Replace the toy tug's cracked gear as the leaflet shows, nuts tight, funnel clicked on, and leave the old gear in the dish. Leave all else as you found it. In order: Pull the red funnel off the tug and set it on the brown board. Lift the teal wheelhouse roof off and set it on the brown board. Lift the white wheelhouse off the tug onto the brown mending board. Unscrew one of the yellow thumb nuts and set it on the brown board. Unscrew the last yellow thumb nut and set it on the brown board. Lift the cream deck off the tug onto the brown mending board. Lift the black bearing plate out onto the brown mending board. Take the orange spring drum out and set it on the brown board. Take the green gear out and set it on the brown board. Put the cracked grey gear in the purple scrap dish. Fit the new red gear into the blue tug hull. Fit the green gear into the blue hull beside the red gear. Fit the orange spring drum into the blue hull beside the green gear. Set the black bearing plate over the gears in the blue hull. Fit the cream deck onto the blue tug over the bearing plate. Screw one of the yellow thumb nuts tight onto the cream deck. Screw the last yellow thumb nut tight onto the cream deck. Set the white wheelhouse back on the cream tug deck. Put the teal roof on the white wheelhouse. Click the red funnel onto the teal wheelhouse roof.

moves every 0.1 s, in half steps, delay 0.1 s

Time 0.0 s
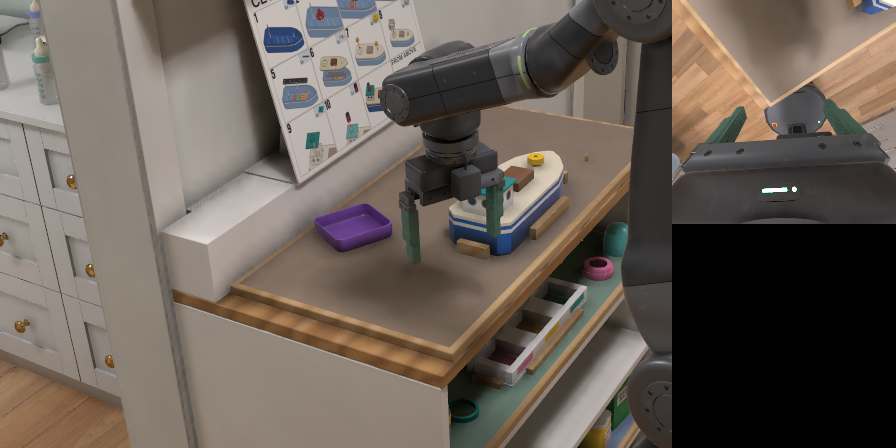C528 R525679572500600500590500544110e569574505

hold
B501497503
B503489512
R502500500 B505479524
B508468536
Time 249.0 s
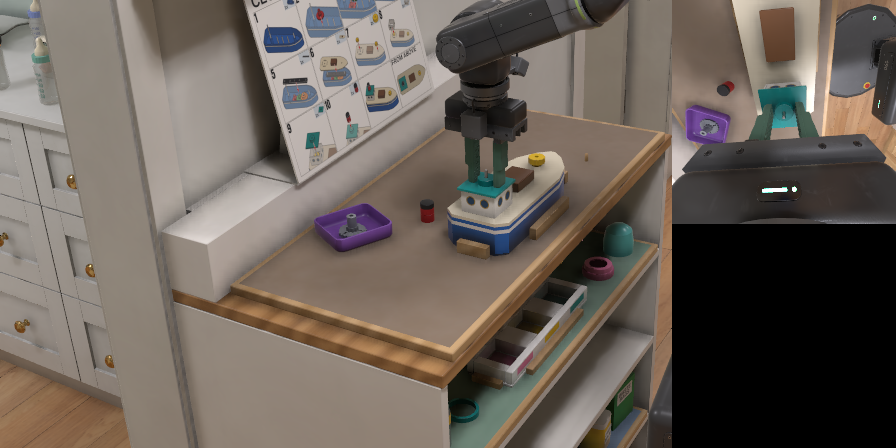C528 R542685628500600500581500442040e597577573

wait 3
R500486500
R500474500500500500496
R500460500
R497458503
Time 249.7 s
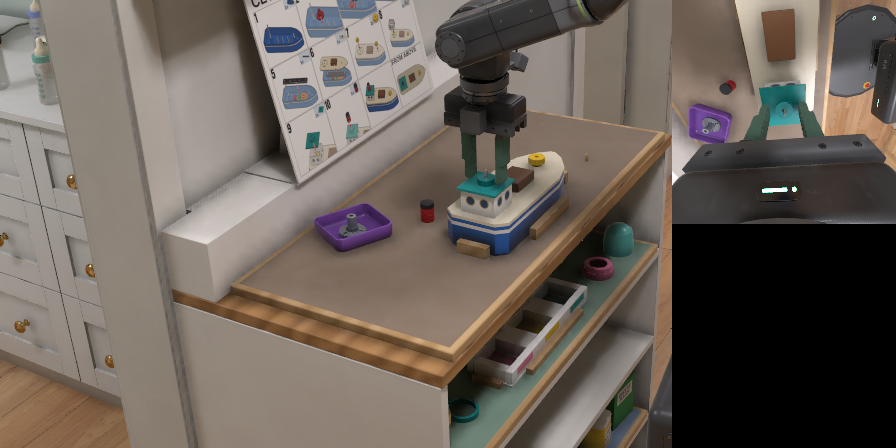C528 R542681628500600500581500442040e599576571

R479470519
R460490537
R443510554
R435522560500498500500
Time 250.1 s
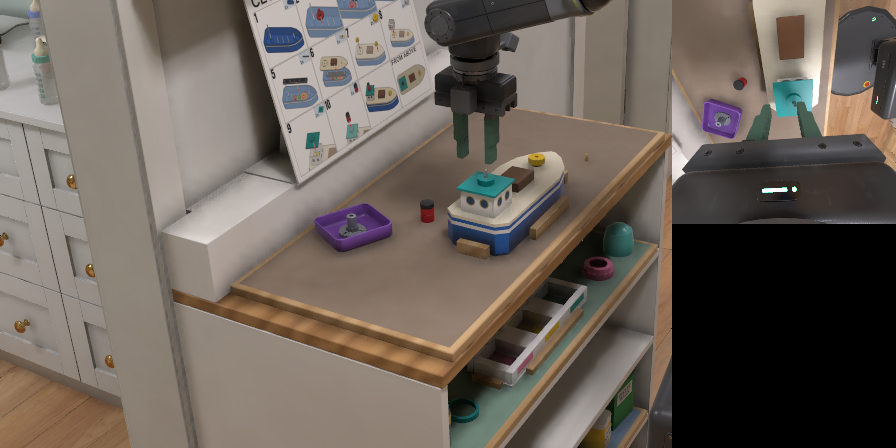C528 R538676633500600500581500442036e596577574

R435540560
R444556552
R460570537502498501500
R476572522
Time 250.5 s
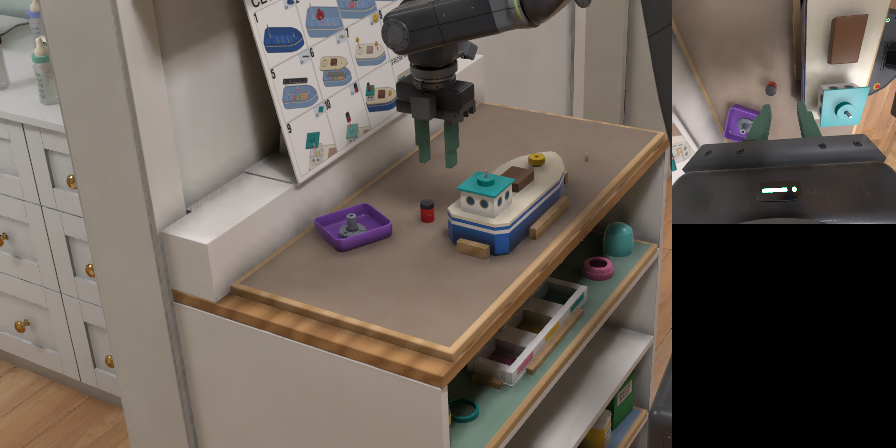C528 R523686646500600499582499443036e578586587

R489556509
R499536502
R501516498
hold
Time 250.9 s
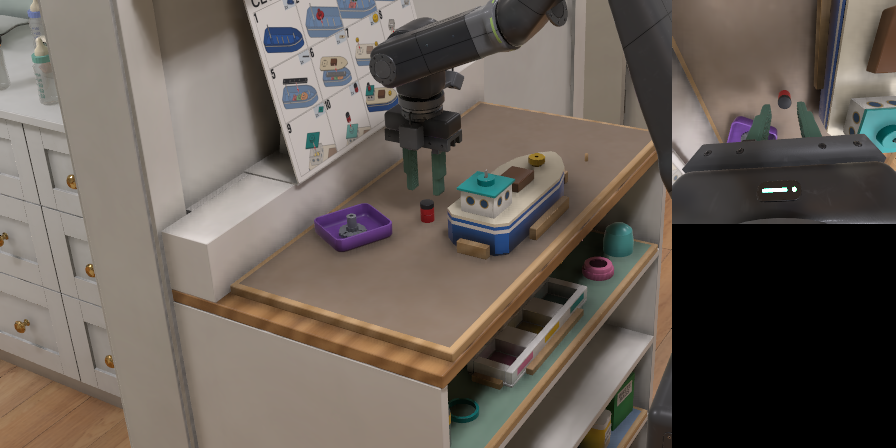C528 R521697648500600500582500443036e574589590

R501500498
hold
R501500498
R501506498
R501516498
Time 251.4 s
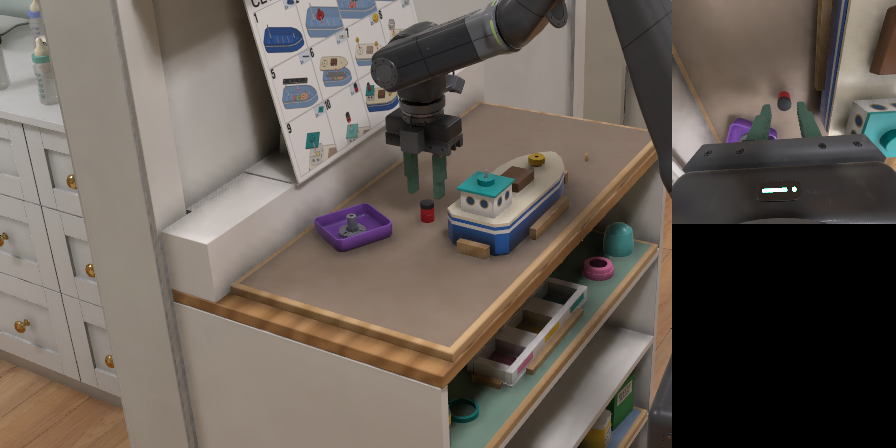C528 R521698648500600500582500443036e574589591

R501530498
R501536498
R501530498
R501518498
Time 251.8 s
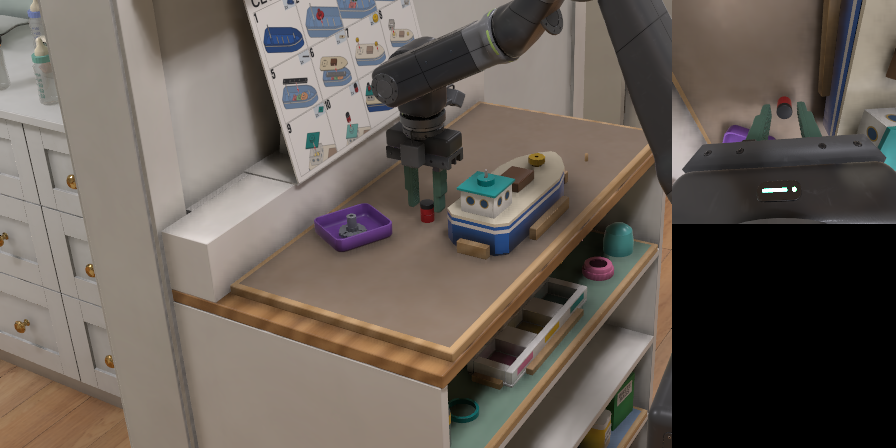C528 R521705648500600500582500443036e571592592

R501508498
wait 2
R501498498500500500464
hold
R501498498
hold
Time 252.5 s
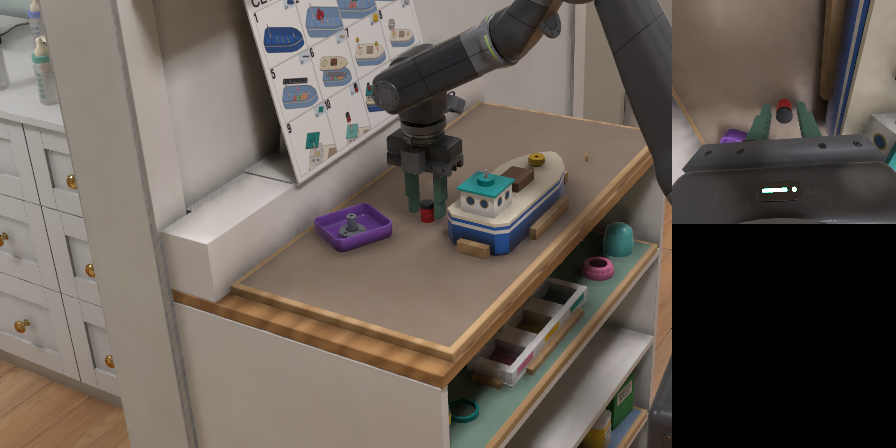C528 R521706648500600500582500443036e571592593

hold
hold
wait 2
R501486498
R503472497
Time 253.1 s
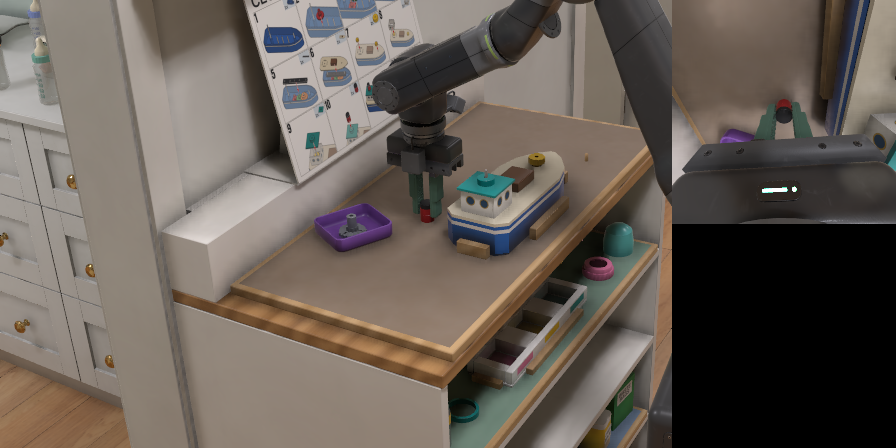C528 R521706648500600500582500443021e571592593

R505448494
R509428492
R518414482
R529414472
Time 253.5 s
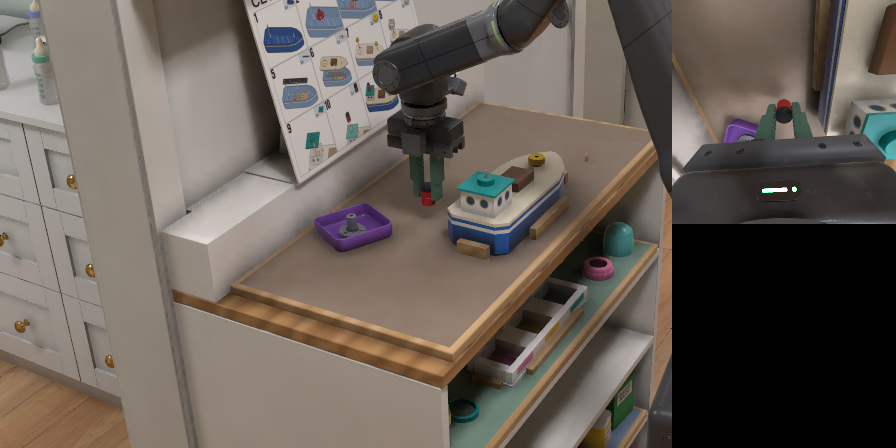C528 R522694647500600500583500443021e578586587

R542422460
R553434451
R560448443
R561460441
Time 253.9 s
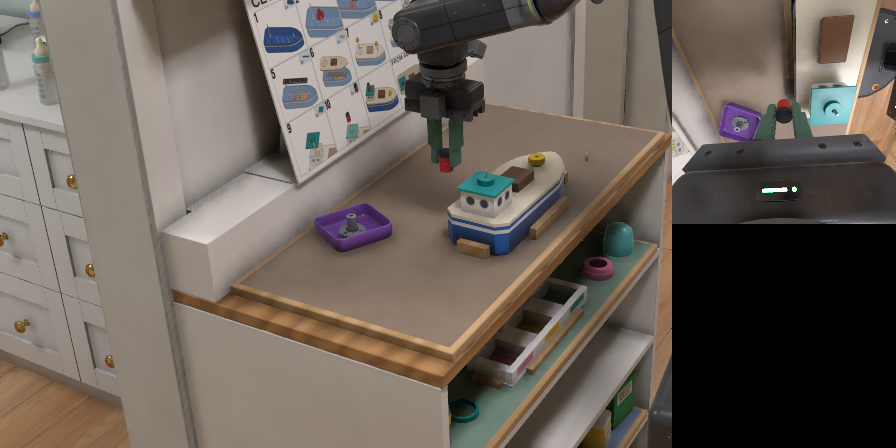C528 R532678638500600500582500443021e592579577

R551472449
R541484461
R524500478
R509510492
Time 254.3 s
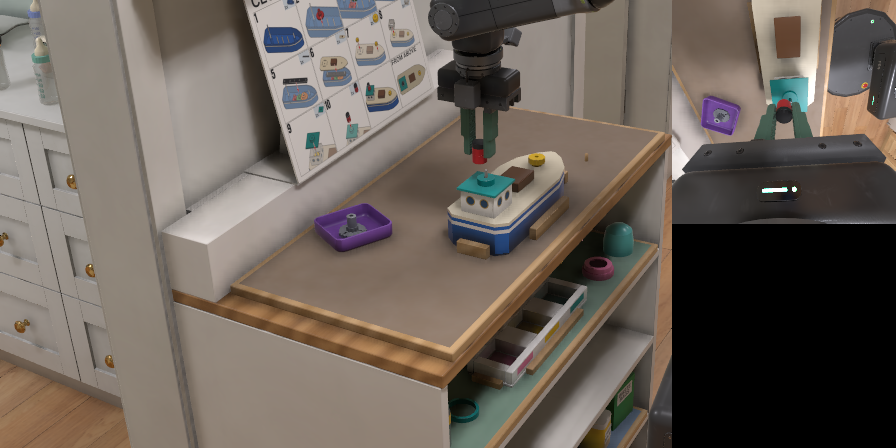C528 R542673629500600500583500444021e602575570

R501510498
hold
hold
R501502498
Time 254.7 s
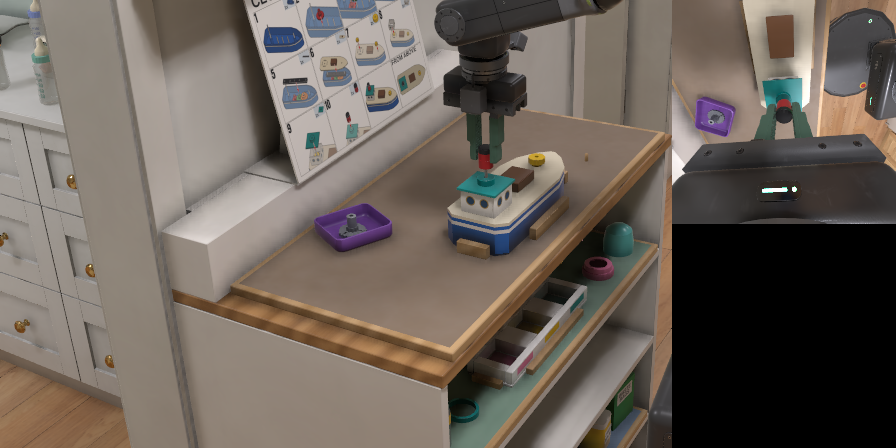C528 R542675628500600500583500444021e601575570

R501506498
R498510499
R500512500
R501512498
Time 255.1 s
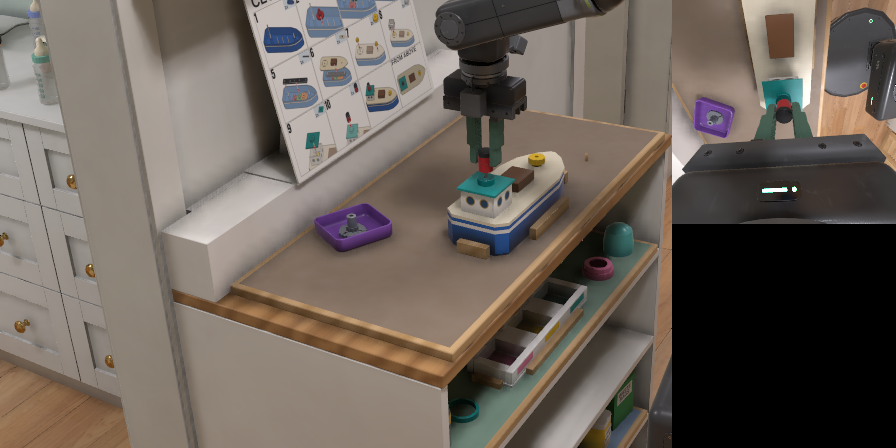C528 R542677628500600500583500444021e600576571

R501512498
hold
hold
hold
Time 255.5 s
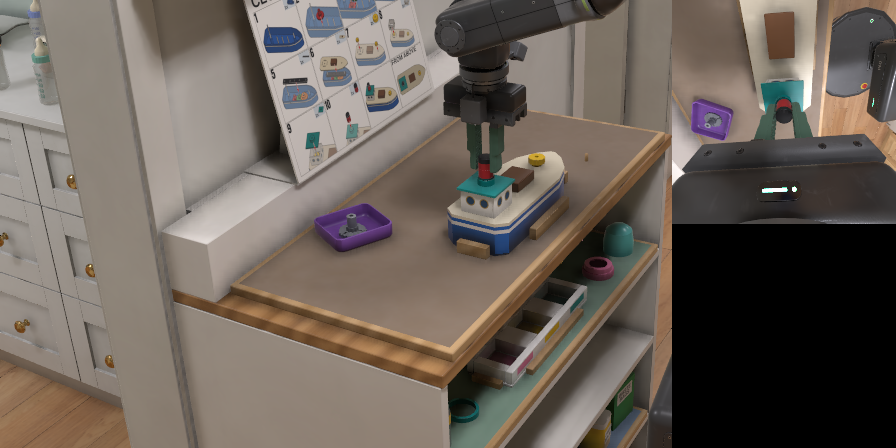C528 R542679628500600500583500443021e600576571

R501502498
R501506498
R500508500
R500512500
R500514500
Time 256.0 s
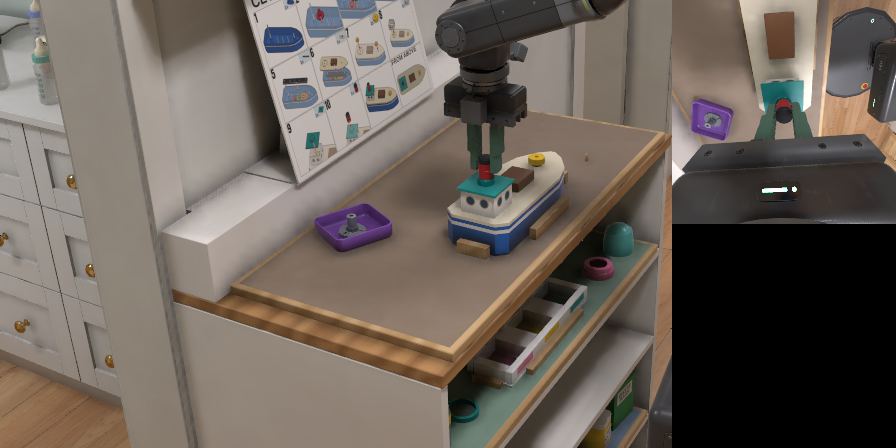C528 R542679628500600500583500444021e600576571

R501516498
hold
hold
R501510498
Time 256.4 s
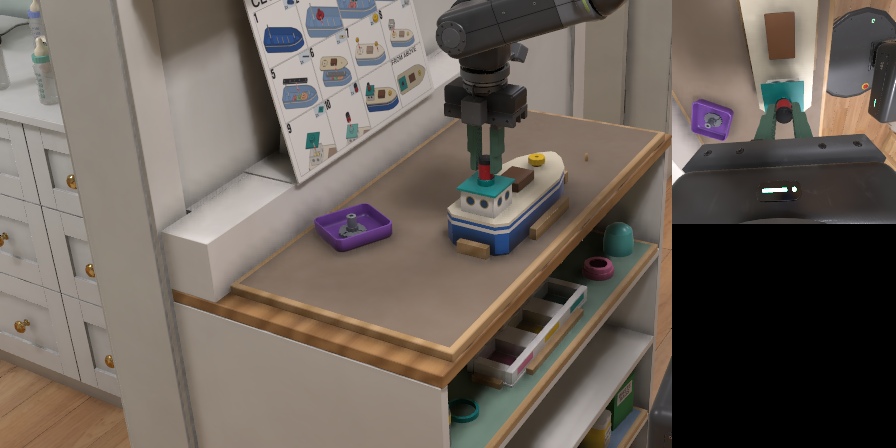C528 R542679628500600500583500444021e600576571

R501504498
R501500498
R501494498
hold
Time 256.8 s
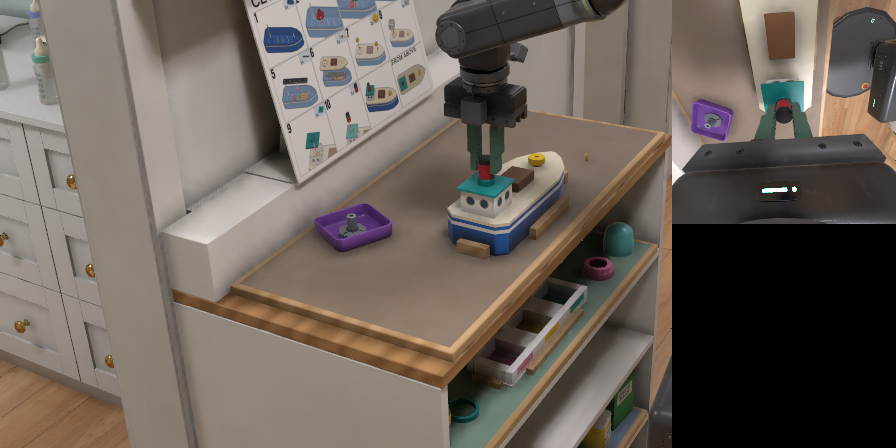C528 R542679628500600500583500444021e600576571

hold
R500496497
R500498497500500500515
hold
R501498498
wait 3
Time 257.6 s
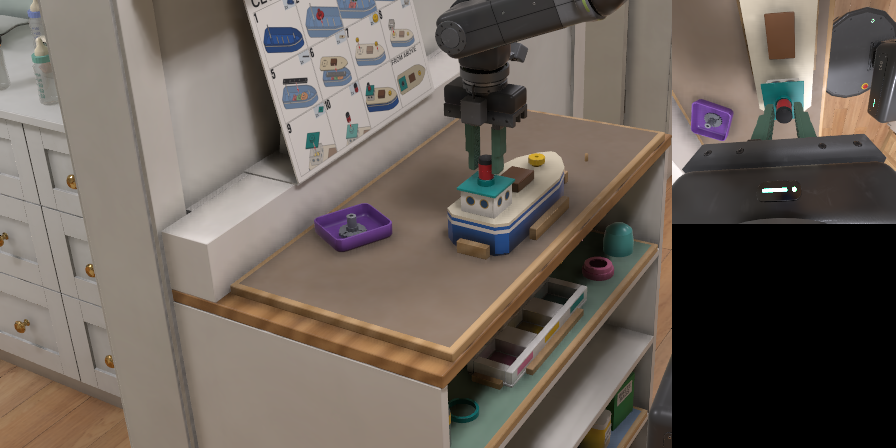C528 R542679628500600500583500444036e600576571

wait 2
R501484498
R501464498500500500503
R503438497
R507420495500500500540
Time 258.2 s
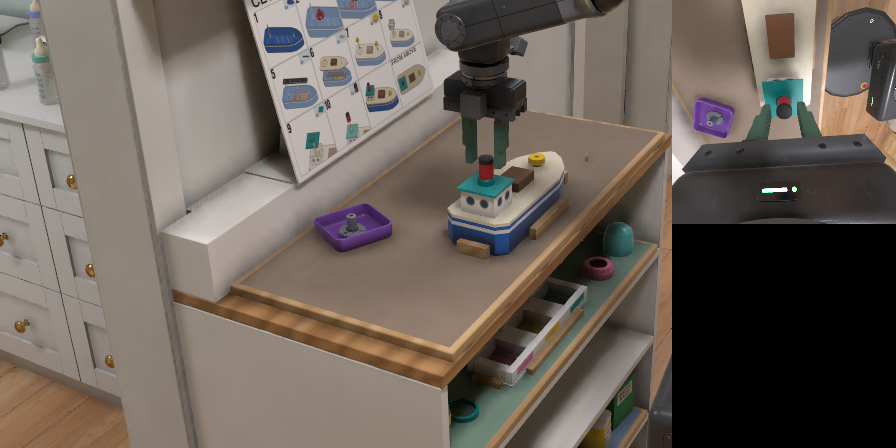C528 R542674628500600500583500444036e603575569

R518412489500500500540
R530418481500500500540
R547436467500500500540
R559456459500500500538
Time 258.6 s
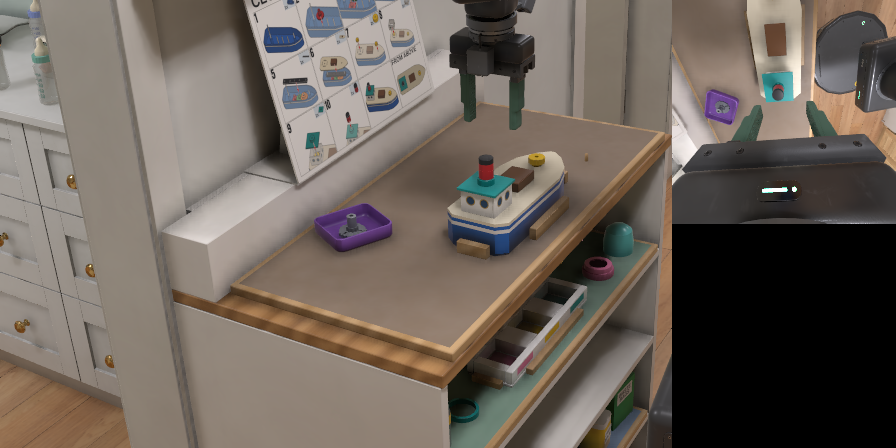C528 R547656625499600500583501444083e613573562

R553474463
R538486474
R519496487
hold
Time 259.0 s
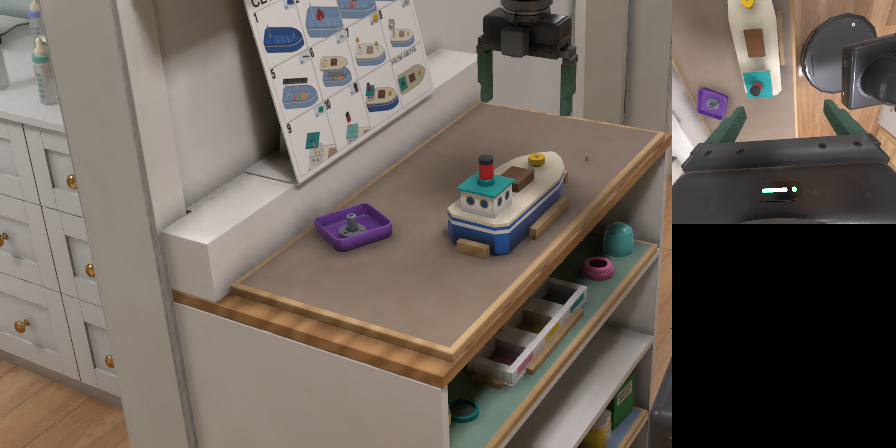C528 R557651618499600500583501444110e623573556

hold
hold
hold
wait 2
R498500499
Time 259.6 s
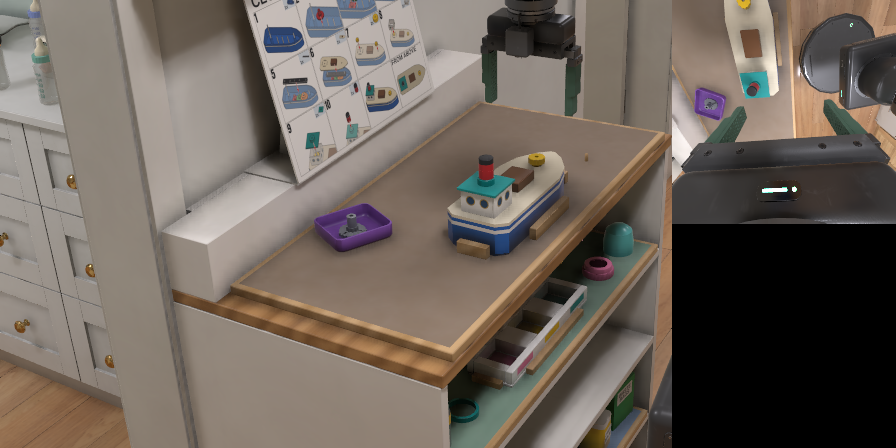C528 R557651618500600500583500444110e622573556

hold
hold
R500500500
hold
hold
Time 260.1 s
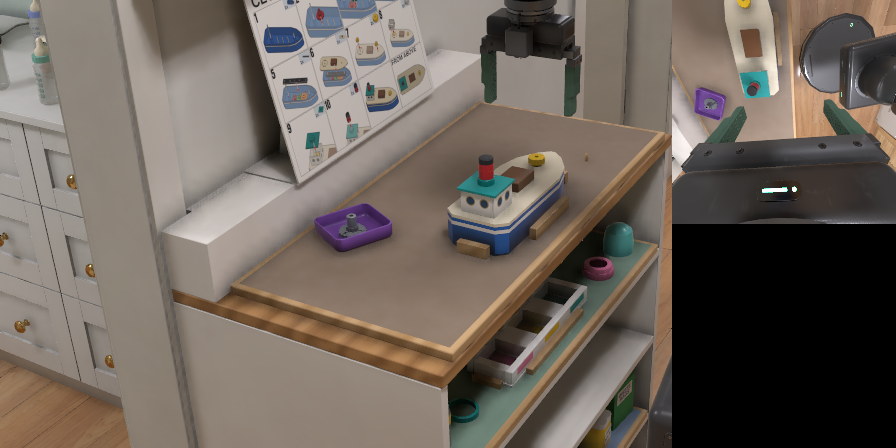C528 R556652618500600500583500444110e622573556

hold
hold
hold
hold
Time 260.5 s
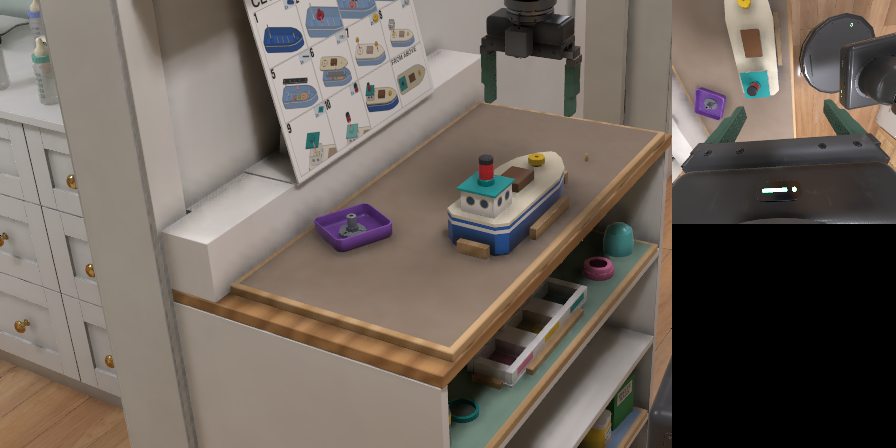C528 R556652618499600500583500444110e622573556

done
